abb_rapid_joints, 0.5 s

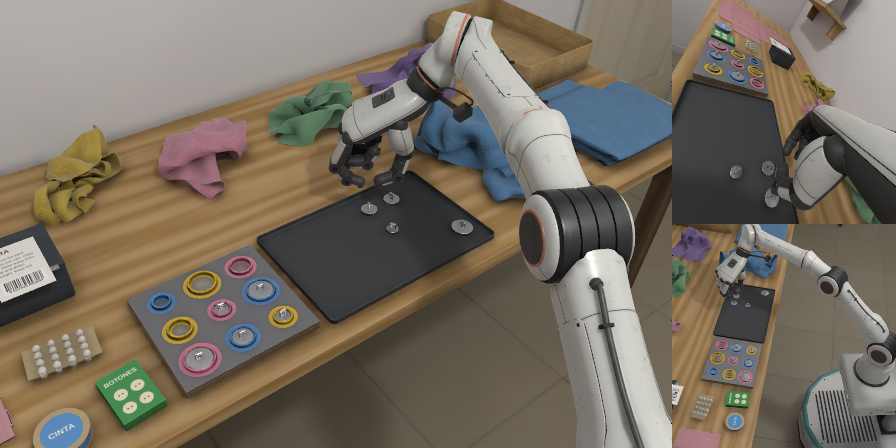R joints 39 51 41 6 102 -117, 694 -340 838, 1 1 -100, 72 69 1, 2, tips 25 49 155, 26 84 157, 8 62 105, -14 57 94, -30 56 85. Torso joints 284. Camera 138 383 1529, 50 -57 -65, -74 -67 2
MoveAbsJ [39.3,50.6,40.7,5.8,102.3,-117.1], vmax, fine, tool0;
g_MoveTo 2.4;
Set_thumb [24.6,49.4,154.9];
Set_index [25.9,84.2,156.7];
Set_middle [8.2,61.9,105.1];
Set_ring [-14.0,57.0,94.0];
Set_little [-30.2,55.9,84.6];
Set_torso [283.7];

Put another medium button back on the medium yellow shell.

MoveAbsJ [39.4,49.8,46.2,8.4,97.4,-117.9], vmax, fine, tool0;
g_MoveTo 2.5;
Set_thumb [24.9,48.9,155.6];
Set_index [26.4,83.4,156.8];
Set_middle [7.8,61.8,105.2];
Set_ring [-14.0,56.9,94.0];
Set_little [-30.2,56.0,84.4];
